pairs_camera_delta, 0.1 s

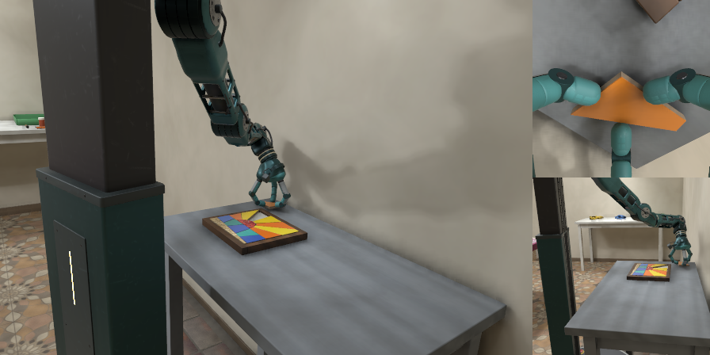R 17 94 1312, 0 96 26, -76 -17 63, 40, tips 0 -27 136, 25 14 137, -25 15 137. Base. Camera 1230, 4 -97 -25

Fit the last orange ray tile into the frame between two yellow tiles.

position x=+1 y=-15 z=+3 rotation rx=+4.7 ry=-5.9 rz=-9.0 grip=-15 thumb thumb_x=+0 thumb_y=+3 thumb_z=-1 index index_x=-5 index_y=-3 index_z=-3 middle middle_x=+5 middle_y=-3 middle_z=-3 | base forward=+0 left=+0 turn_left=+0.0
